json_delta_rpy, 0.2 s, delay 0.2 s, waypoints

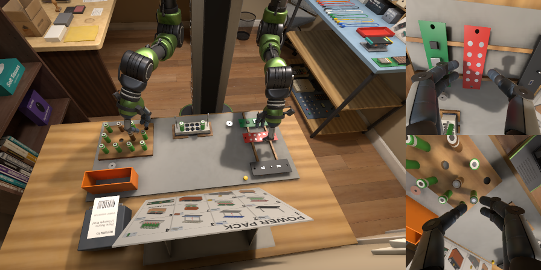R 467 -368 112, 0 0 -100, -78 63 0, 22, tips 0 -20 146, 12 19 147, -12 19 147. L 507 123 63, -2 -1 -100, 100 0 -2, 52, tips 0 35 146, 12 -34 147, -12 -34 147. Base. Camera 900 -199 688, -54 9 -84, 12 99 3

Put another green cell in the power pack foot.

{"right": {"position": {"x": 0.1, "y": -1.0, "z": -5.7}, "rotation": {"roll": -0.2, "pitch": -0.3, "yaw": -0.8}, "grip": 0.17, "thumb": {"thumb_x": 0.0, "thumb_y": 0.3, "thumb_z": 0.0}, "index": {"index_x": 0.0, "index_y": 0.1, "index_z": -0.1}, "middle": {"middle_x": 0.0, "middle_y": 0.1, "middle_z": -0.1}}, "left": {"position": {"x": -0.6, "y": 0.7, "z": -0.5}, "grip": 0.42, "thumb": {"thumb_x": 0.0, "thumb_y": 0.6, "thumb_z": 0.0}, "index": {"index_x": 0.0, "index_y": -0.5, "index_z": 0.0}, "middle": {"middle_x": 0.0, "middle_y": -0.5, "middle_z": 0.0}}, "base": {"forward": 0.8, "left": -0.5, "turn_left": 0.0}}
